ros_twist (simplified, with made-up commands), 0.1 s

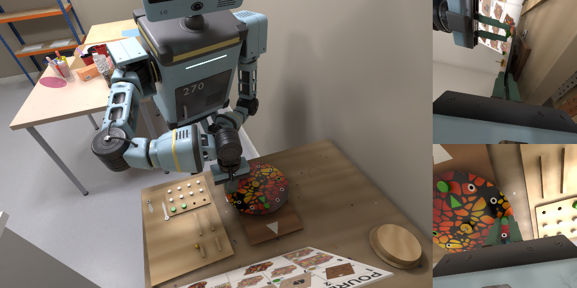R 500 -137 56, 1 0 -100, -26 -96 0, 17. L 413 -47 34, 100 -8 0, 0 -1 -100, 6. Base. Camera 873 -361 685, -65 33 -69, 51 85 -8

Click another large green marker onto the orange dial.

right_twist: {linear: {x: 0.000, y: -0.003, z: -0.019}, angular: {x: 0.00, y: 0.00, z: 0.00}}
right_gripper: {position: 0.008}
left_twist: {linear: {x: 0.000, y: 0.000, z: 0.000}, angular: {x: 0.00, y: 0.00, z: 0.00}}
left_gripper: {position: 0.000}
cmd_vel: {linear: {x: 0.000, y: 0.000}, angular: {z: 0.00}}
